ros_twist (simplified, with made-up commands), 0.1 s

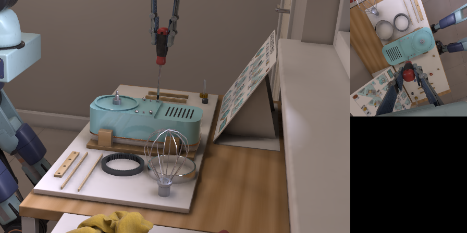R 505 -31 1025, -1 1 -100, -98 18 1, 31. Base. Camera 685 -1514 1366, -8 93 -35, 99 11 6

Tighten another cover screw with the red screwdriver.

twist: {linear: {x: 0.007, y: -0.005, z: 0.000}, angular: {x: -0.03, y: -0.01, z: -1.12}}
gripper: {position: 0.022}
cmd_vel: {linear: {x: 0.000, y: 0.000}, angular: {z: 0.00}}
